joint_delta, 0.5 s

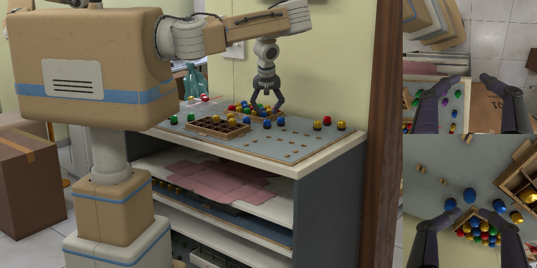R joints 104 52 -114 100 -60 -5 33, 462 -352 76, 29 7 -95, -25 97 0, 31, tips 0 -24 146, 0 23 146. L joints 129 39 -115 127 -73 24 71, 316 259 186, -1 0 -100, 26 97 0, 35, tips 0 26 147, 0 -25 146. Torso joints 552. Base. Camera -1098 -814 550, 86 40 -32, 40 -91 -4

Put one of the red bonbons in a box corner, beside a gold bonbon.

R482537480286556559384501i500500500 L500499500500500500500499t500500500i500500501 B500500500
